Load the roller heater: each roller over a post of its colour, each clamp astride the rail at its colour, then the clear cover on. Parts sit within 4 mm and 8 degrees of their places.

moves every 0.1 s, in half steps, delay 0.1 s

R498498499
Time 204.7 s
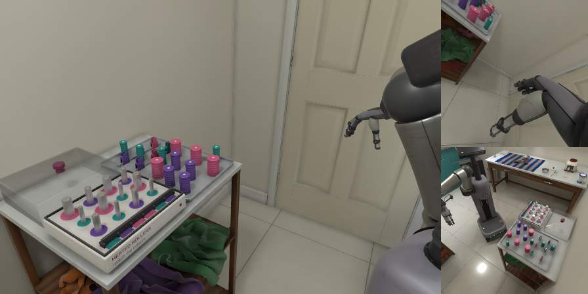C527 R607592441500600500449500586080t513490603i518589604m503590605r489590602e581535362

R498496499
R498488499e500490500
R499478497e500478500
R499464497e500464500
R499452497e500454500
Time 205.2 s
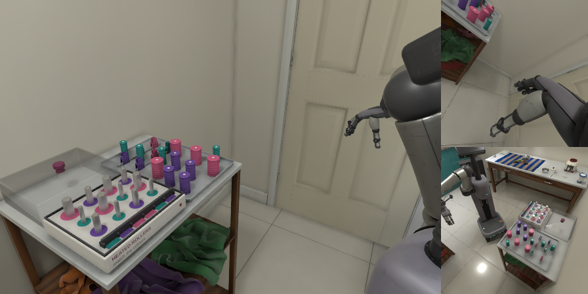C527 R607590441500600500449500586080t513490603i518589604m503590605r489590602e581534362

R498442499e500448500
R498434499e501444498
R498434499e501444498
R499436497e501444498
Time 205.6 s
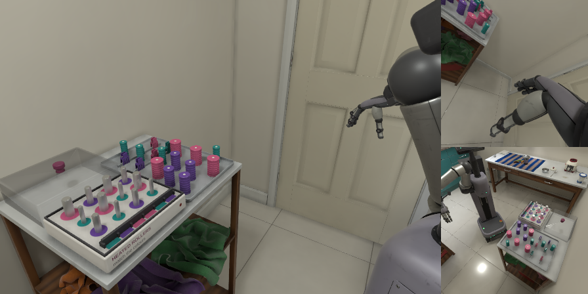C527 R607582441500600500449500586080t513490603i518589604m503590605r489590602e581527362

R499440497e500444500
R498442499e500444500
R498444499e500444500
R498444499e500444500
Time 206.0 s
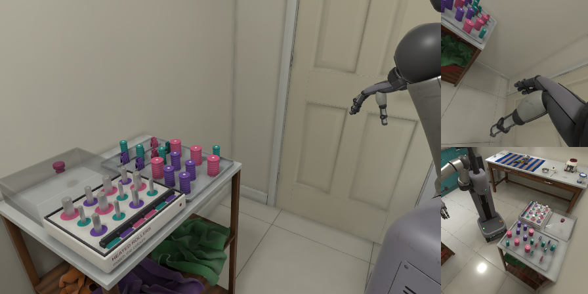C527 R607572441500600500449500586080t513490603i518589604m503590605r489590602e581517362

R499446497e500444500
R499442497e500444500
R498444499e500444500
R498442499e500444500
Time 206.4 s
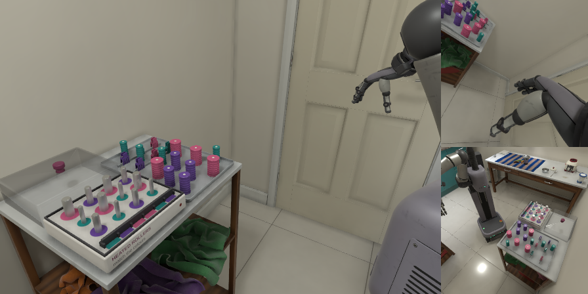C527 R607563441500600500449500586080t513490603i518589604m503590605r489590602e581509362

R498442499e500444500
R499444497e500444500
R499444497e500444500
R499442497e500444500
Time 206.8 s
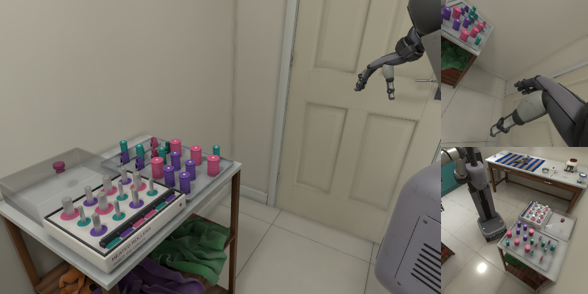C527 R607554441500600500449500586080t513490603i518589604m503590605r489590602e581500362

R498444499e500444500
R498444499e500444500
R498444499e500444500
R498444499e498444499
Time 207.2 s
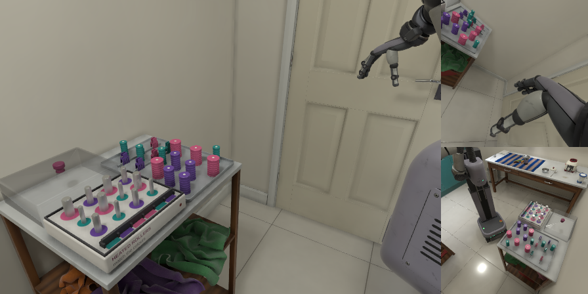C527 R607545441500600500449500586080t513490603i518589604m503590605r489590602e581491362

R497444496e498444499
R497450496e499444502
R499458497e499450502
R498472499e499464502
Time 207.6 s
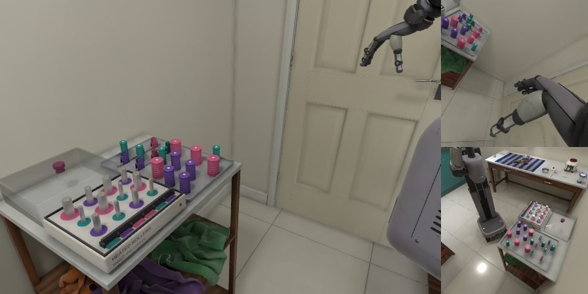C527 R607537441500600500449500586080t513490603i518589604m503590605r489590602e581482362

hold
hold
hold
hold
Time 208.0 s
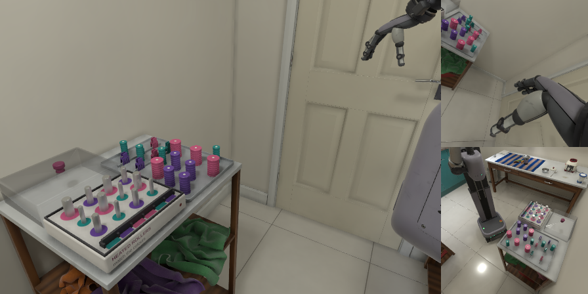C527 R607534441500600500449500586080t513490603i518589604m503590605r489590602e581477363

hold
Re519486490
Re537476481
Re549470476
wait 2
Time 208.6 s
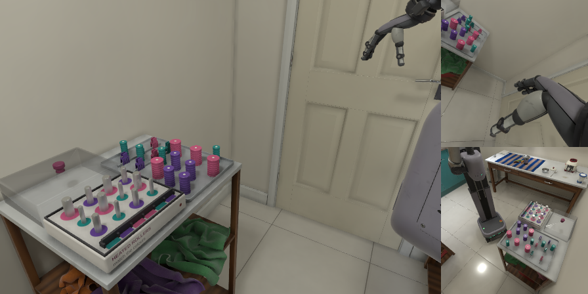C527 R607534441500600500449500586080t513490603i518589604m503590605r489590602e585474361

hold
hold
hold
hold
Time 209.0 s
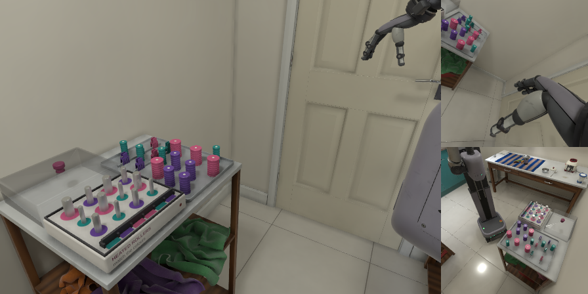C527 R607533441500600500449500586080t513490603i518589604m503590605r489590602e588473359

hold
B502498504
B505494513
B510489525
B515484536
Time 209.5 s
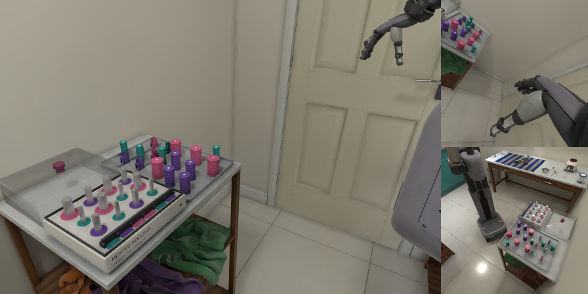C527 R606533442500600500447500585080t513490603i518589604m503590605r489590602e587473361

B520479545
B524476554
B528473563
B531470570
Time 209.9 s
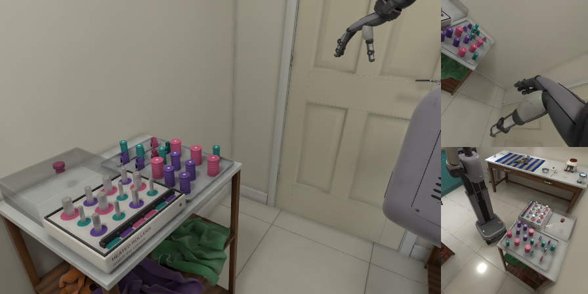C527 R591533455500600500437500578080t513490603i518589604m503590605r489590602e583473371

B533468574
B535466578
B536466580
B536466581
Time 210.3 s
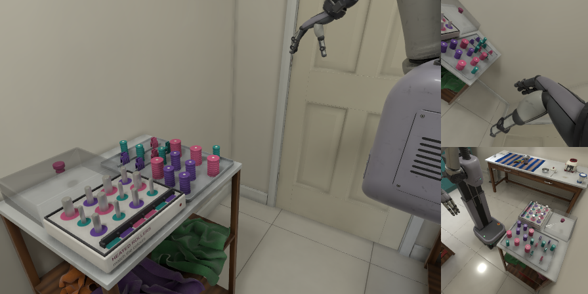C527 R562533472500600500422500562080t513490603i518589604m503590605r489590602e572473388

B535466579
B533467576
B531469571
B529472566
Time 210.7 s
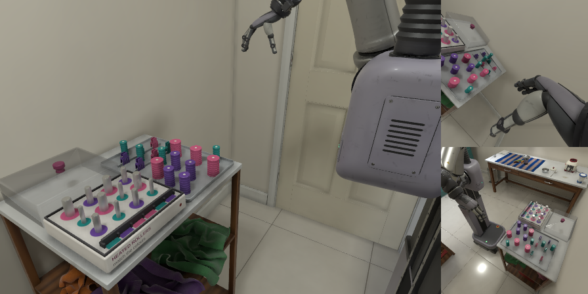C527 R527533482500600500409500542080t513490603i518589604m503590605r489590602e557473403

B526475559
B522478550
B517482540
B512487529
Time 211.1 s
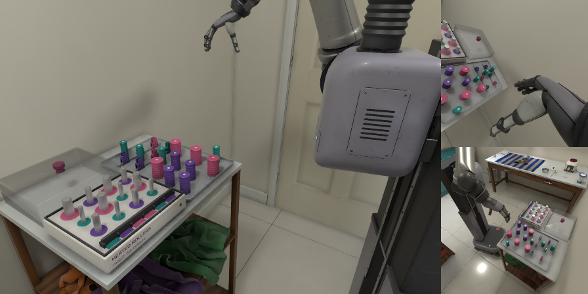C527 R500534484500600500403500525080t513490603i518589604m503590605r489590602e543473412

B508492518
B503496508
hold
hold
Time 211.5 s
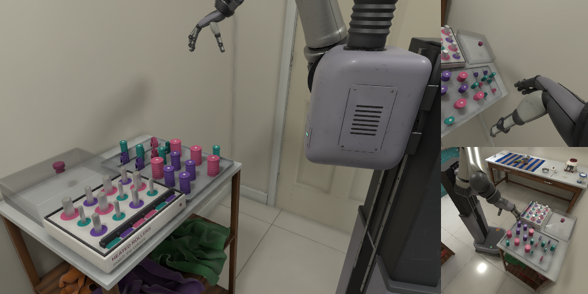C527 R490533484500600500402500519080t513490603i518589604m503590605r489590602e538473414

hold
hold
hold
hold
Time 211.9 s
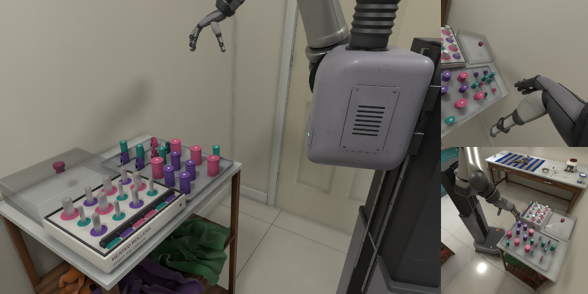C527 R491533484500600500402500519080t513490603i518589604m503590605r489590602e539473414

hold
hold
Rr500499500
Ri501500500m501500500r500483501
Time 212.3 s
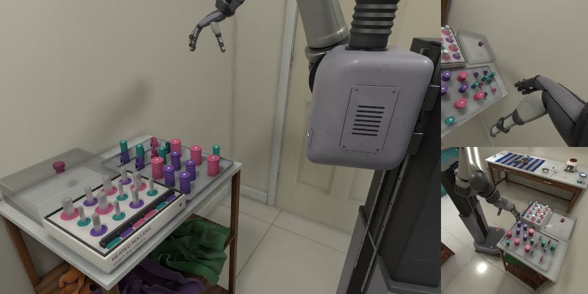C527 R491533484500600500402500519080t513490603i518589604m503590605r489590602e539473414

Ri502500500r501456489
Rm502500500r502447464
Rr502463455
Rr501486465
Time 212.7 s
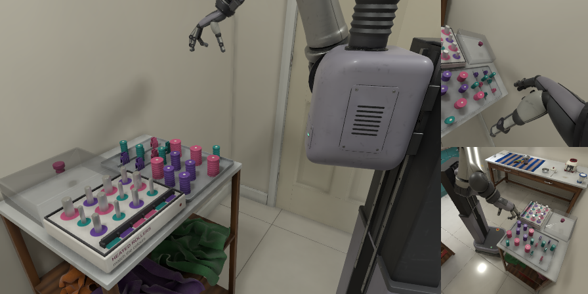C527 R491533484500600500402500519080t513490603i520589604m505590605r491539581e539473414

hold
Rr500500495
hold
R497502496500498500500
R490510493499494502500r500500499
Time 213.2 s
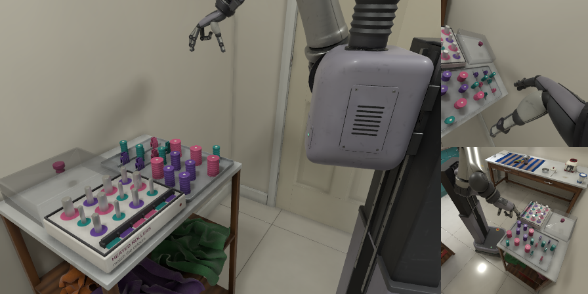C527 R491533484500600500402500519080t513489603i520589604m505590605r491534556e539473414

R480522487496490503500
R469536481495484504500
R457550475494476508500e480508528
R446564464492470511500e476512537
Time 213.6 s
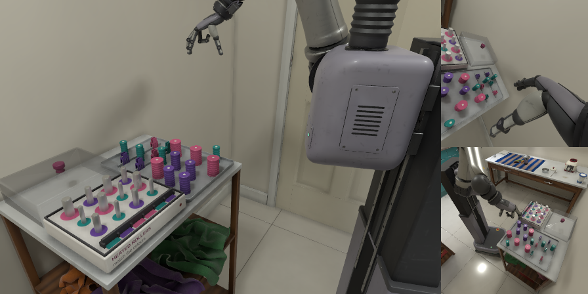C527 R488536483499600498401499515080t513489603i520589604m505590605r491534555e538473416

R436578454487466516500e471516546
R428588443487464520500e469520554
R424596434484462525500e467524562
R422602426484464530500
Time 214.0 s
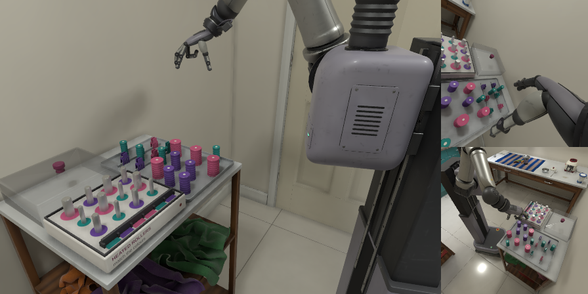C527 R479548476493599492400492497080t513489603i520589604m505590605r491534555e534475423

R422602417483466536500
R421602410483472541500
R423596407484480546500e467550582
R428590407486490547500e470558586
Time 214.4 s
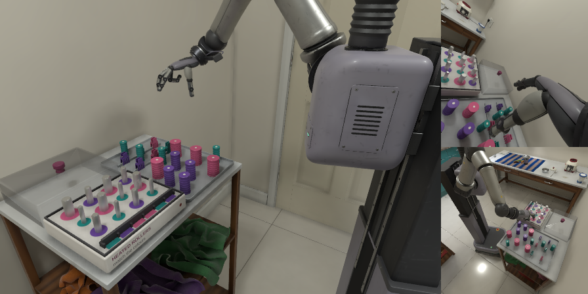C527 R465564463478595479406473479080t513489603i520589604m505590605r491534555e528481434

R433582409488500548500e474564591
R438574417489512546500e479572591
R443566429493522542500e485580592
R449558443497532535500e494586592
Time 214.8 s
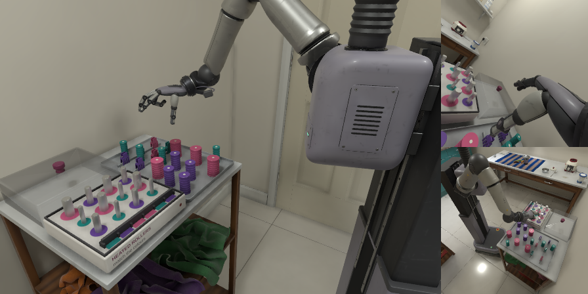C527 R453578449455585472417449479080t513489603i520589604m505590605r491534555e523491448

R458552459500542525500e502588590
R468548479504548514500e512590588
R480544496506552501500e521592584
R492544511507552490500e532592581
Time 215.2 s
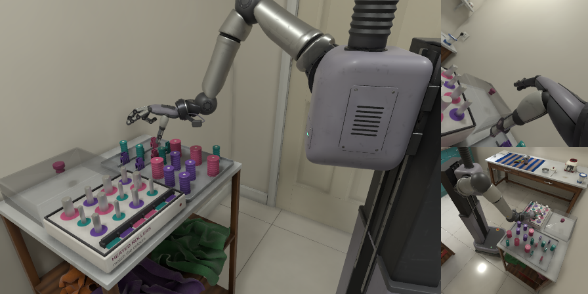C527 R445587441437575482424435497080t513489603i520589604m505590605r491534555e522504462

R506542523508550477500e540590574
R519540533508544468500e553590571
R528536540507538461500e559582563
R539532546506530455500e570576560
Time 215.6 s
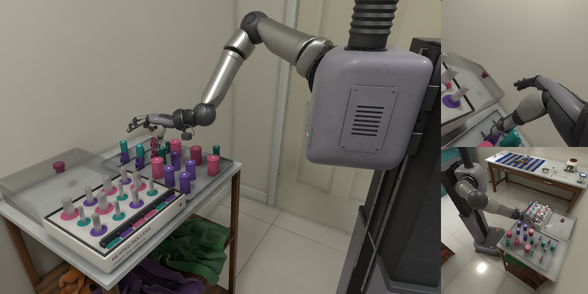C527 R444595445442581502420442516080t513489603i520589604m505590605r491534555e528519474

R547524548502522454500e575568551
R553516549499514452500e580562545
R558508549495506454500e584554538
R560500548494498456500
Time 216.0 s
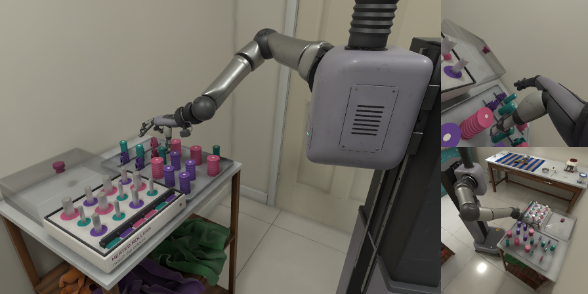C527 R452600453464593511412463528080t513489603i520589604m505590605r491534555e539530483

R562492549493492462500
R561484546493488467500
R562480545491486470500
R560474541492484477500
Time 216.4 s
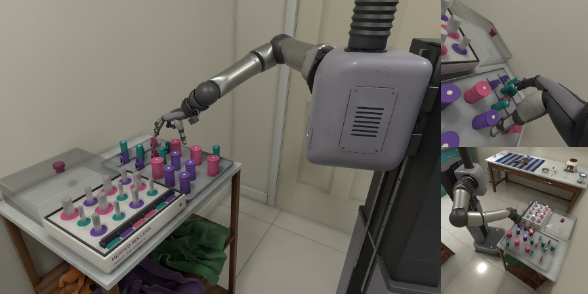C527 R462600461486599507405484527080t513489603i520589604m505590605r491534555e552533488

R557470537492482482500
R552466535493482487500
R545466531496482491500
R539466528497482494500e556518501
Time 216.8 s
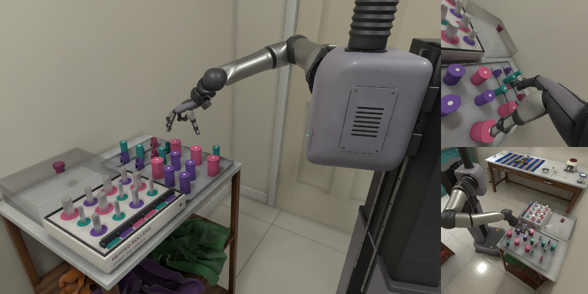C527 R472595468497600502402497519080t513489603i520589604m505590605r491534555e565534490

R533468522498484495500e548518499
R529470518499486497500e540512497
R524476515501490498500e531506496
R518480509500492500500e523506499
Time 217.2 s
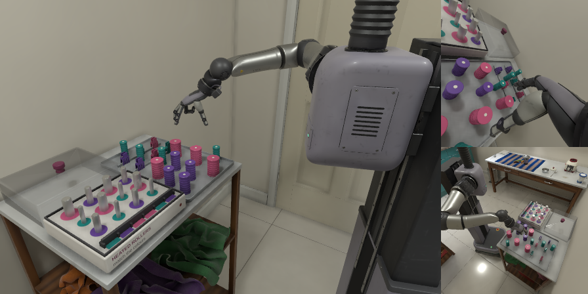C527 R478590472500600500401500510080t513489603i520589604m505590605r491534555e573537490

R511488506e514504499
Re509504500
hold
hold
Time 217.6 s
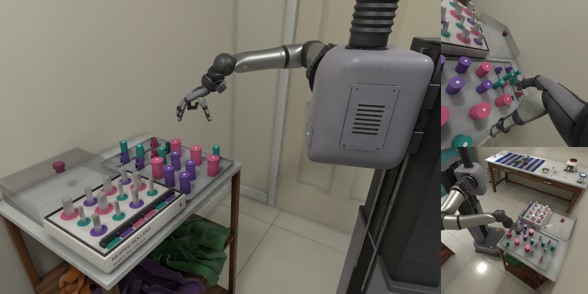C527 R480588474500600500400500507080t513489603i520589604m505590605r491534555e576538489

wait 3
R499496497
R500496496
hold
hold
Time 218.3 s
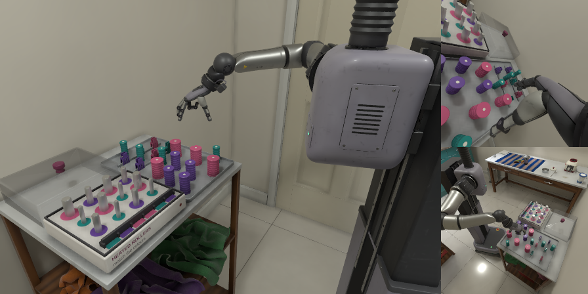C527 R480588474500600500400500507080t513489603i520589604m505590605r491534555e576538489

hold
R499502497t500504501i500494501m500496500
R499508497t500512501i500485501m500488500
R500524496t500511501m500488500
R502540496501498498500t500513500i500489500m500488500
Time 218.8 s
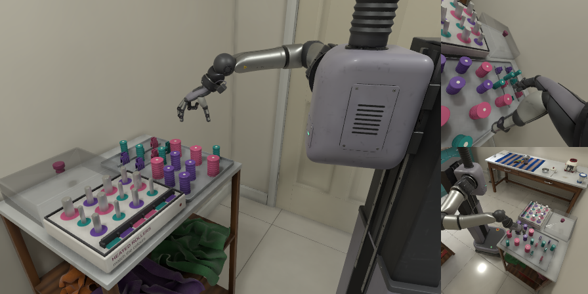C527 R480588474500600500400500507071t513497605i520579606m505582605r491534555e576538489

R503562495t500511500i500496500m500489500
R503578495t500505500i500495500m500495500
R503582495t500505500i500496500m500495500
R502576496t500505500i500498500m500499500
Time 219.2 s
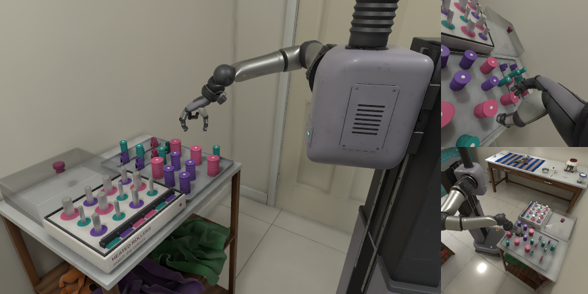C527 R480598473501600500400501506051t513507605i520571605m505571605r491534555e575538489

R502560496t500513499i500495500m500495499r500500498
R502542496t500502500i500498500m500498500r501500500
R501526498t500498500i501500500m500499500
R501516498i500502500r500500501
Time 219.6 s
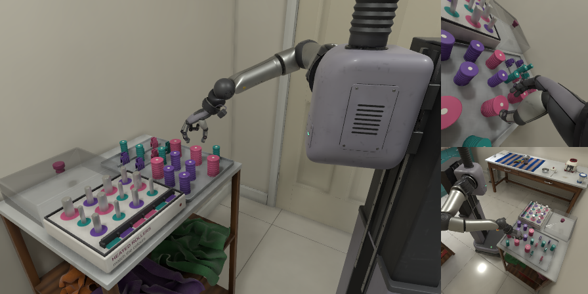C527 R481608473501600500400501506040t513515604i520567605m505568605r492534555e572538490

hold
hold
Rt500499500
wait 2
R498510499
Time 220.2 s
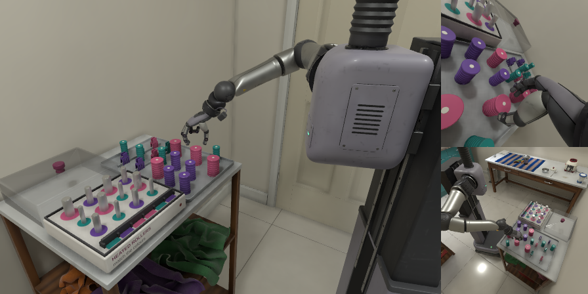C527 R481609473500600500400500506046t513510604i520569605m505568605r492534555e571538490

R500522500502502501500
R500532500
R500532500t500504500i500496500m500496500
R501524498t500505500i500495500m500495500
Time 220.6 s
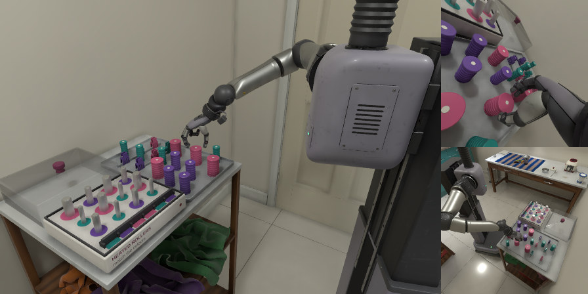C527 R481613473500600501400500506046t513510605i520569605m505568605r492534555e570538490

R501514498t500505500m500495500
R499506497t500504500i500495500m500495500
Rt500501500i500499500m500499500
Rt500507499i500497499m500497499r500500499
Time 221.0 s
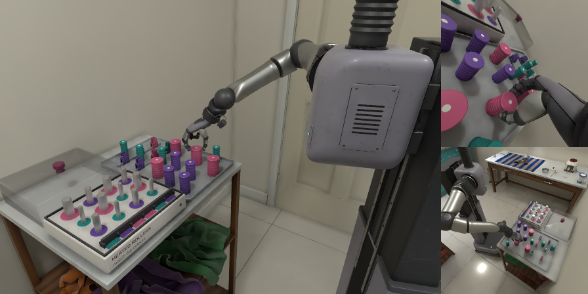C527 R480615473500600501400500507037t513514605i520564606m505564605r492534555e568538490

Rt501514498i500494499m500495499r500500497
Rt501518497i499492499m500493498
Ri499492499m500493498
Rt502518496i499490498m500491497r500500498
Rt502517496m500491498r500500498
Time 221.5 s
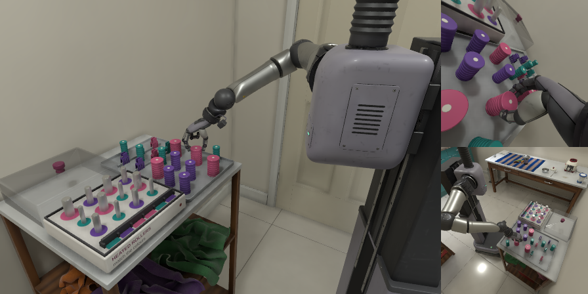C527 R481615473500600501400500507035t512516605i520563605m505563605r492534552e568538490

R501492498r500500498
R501476498r500500498
R499450497
R495424493r500501498
R483414477
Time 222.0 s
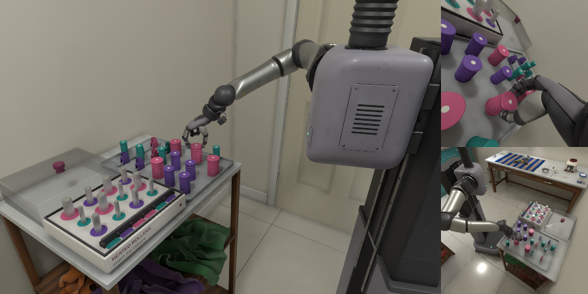C527 R481611473500600501400500507035t513516604i520563605m505563605r492534550e570538490

R462418452
R439430427t502518496r500501498
R421444406
R412454394
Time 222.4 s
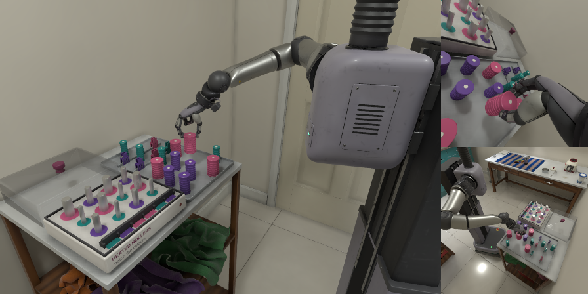C527 R474599466500600501400500507035t513516604i520563605m505563605r492535548e567535490

R407462389e370456471
R407468386
R408470385
R406472384
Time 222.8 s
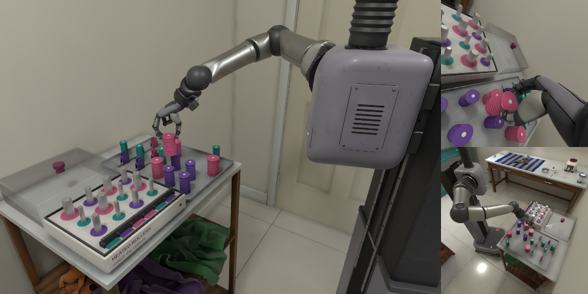C527 R460593449501600501400500507035t513516604i520563605m505563605r492536547e547527486

R407474382
R406474384
R407476382e393490411
R406478384
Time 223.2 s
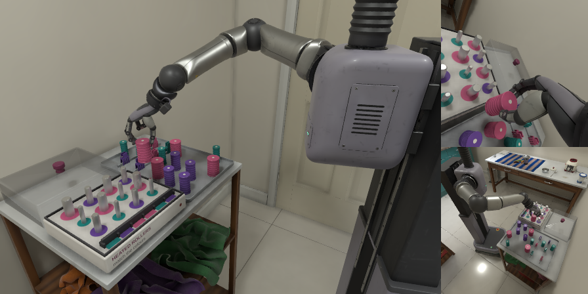C527 R444589431501600501400501507035t513516604i520563605m505563605r492536547e527522475

R406480384
R407482382
R407484382
R407490382499498502500
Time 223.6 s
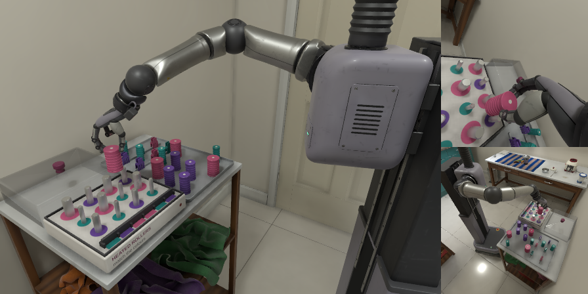C527 R429586412501600501400501507035t513516604i520563605m505563605r492536547e511522458

R406496384
R416506394
R432520411
R454526437
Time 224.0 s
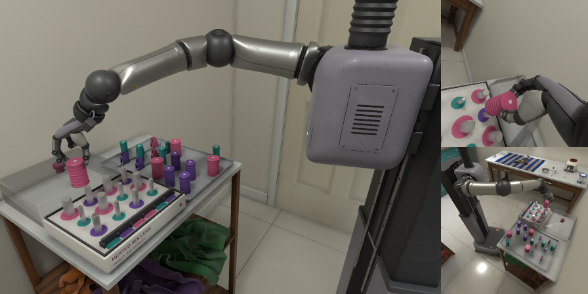C527 R414586394501600500400501506035t513516604i520563605m505563605r492536547e500527436

R473524465
R486516483
hold
hold
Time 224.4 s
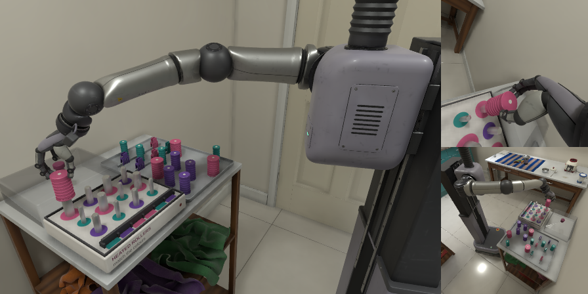C527 R409590388501600500400501506035t513516604i520563605m505563605r492536547e498533423

hold
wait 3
R504498500
hold
R504496500
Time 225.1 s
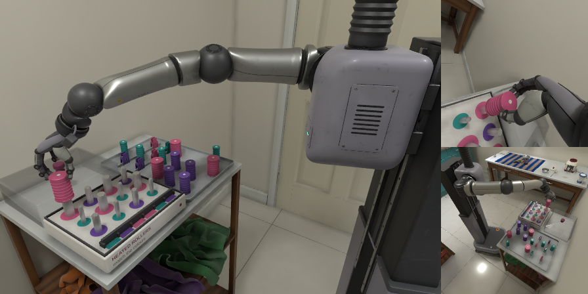C527 R409590388500600500400500506035t513516604i520563605m505563605r492536547e498534423

hold
hold
hold
R502498501503500499500
R500502500
